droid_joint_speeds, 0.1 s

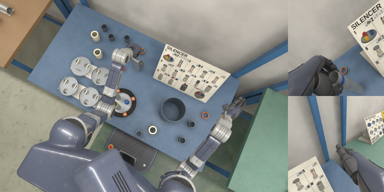R joints 55 25 -43 111 10 -76 65, 545 -322 337, 53 37 -76, 57 -82 0, 28, tips 55 104 74, 26 141 100, 4 154 102, -17 145 97, -40 123 85. L joints 4 30 3 86 3 -79 -6, 587 230 235, 0 -2 -100, -100 0 0, 28, tips 15 -27 124, 21 -70 125, 4 -69 125, -13 -64 121, -27 -66 109. Torso joints 706. Base. Camera 221 -7 1260, 16 8 -98, 47 -89 1

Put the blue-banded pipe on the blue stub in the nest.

[0.00, 0.00, 0.00, 0.00, 0.00, 0.00, 0.00, 0.70, 0.000, 0.000, 0.000, 0.000, 0.000, 0.000, 0.000, 0.000, 0.000, 0.000, 0.000, 0.000, 0.000, 0.000, 0.000, 0.00, 0.08, 0.00, 0.08, 0.00, -0.16, 0.01, 0.86, 0.000, 0.000, 0.000, 0.000, 0.000, 0.000, 0.000, 0.000, 0.000, 0.000, 0.000, 0.000, 0.000, 0.000, 0.000, 0.000, 0.000, 0.000, 0.00]
